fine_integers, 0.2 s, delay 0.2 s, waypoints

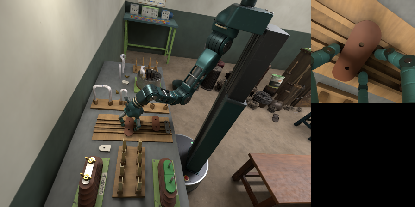R 385 345 34, 0 0 -100, -92 -39 0, 64, tips 0 -54 152, 28 16 153, -29 17 153. Base. Camera 176 898 699, 14 -76 -64, -94 -31 16
38451,34467,3372,26159,-17361,-40,6356,0,-5425,15238,2828,1633,15273,-2887,1667,15264,0,0,0

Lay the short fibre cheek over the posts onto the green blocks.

38464,34495,2685,26175,-17386,-36,6235,0,-4978,15236,2827,1585,15230,-2848,1691,15264,20,0,-4
